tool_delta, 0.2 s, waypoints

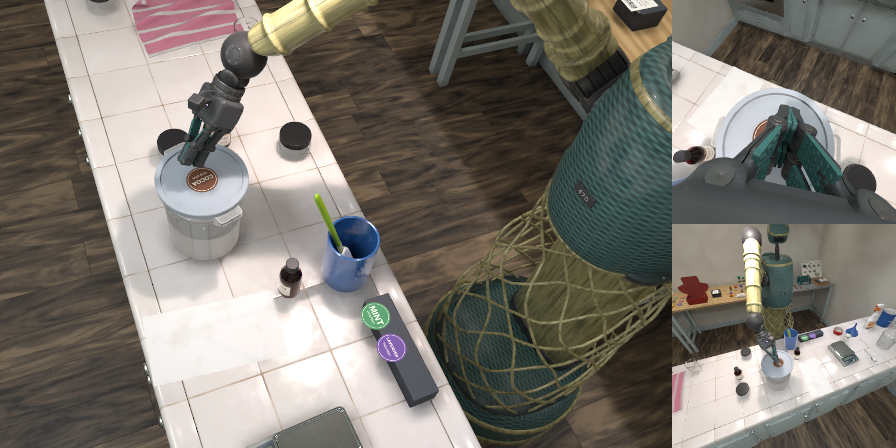R -150 1089 860, -39 80 -46, -56 19 81, 0. Camera 1359, 10 83 55, 99 -12 0

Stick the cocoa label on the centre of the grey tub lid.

R497492508490494493500
